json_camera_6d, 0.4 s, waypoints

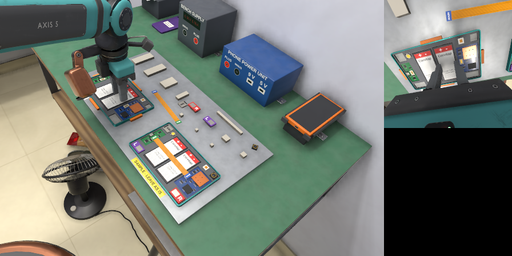R -197 -97 760, -9 66 75, 61 63 -48, 30. Camera 561, 8 -65 -75
{"arm": {"position": [-0.197, -0.097, 0.760], "rotation": [0.788, -0.417, 0.453, 0.610, 0.630, -0.481], "gripper": 0.030}}

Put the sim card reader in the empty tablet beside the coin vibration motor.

{"arm": {"position": [-0.148, -0.103, 0.752], "rotation": [0.970, -0.120, 0.210, 0.227, 0.746, -0.625], "gripper": 0.030}}
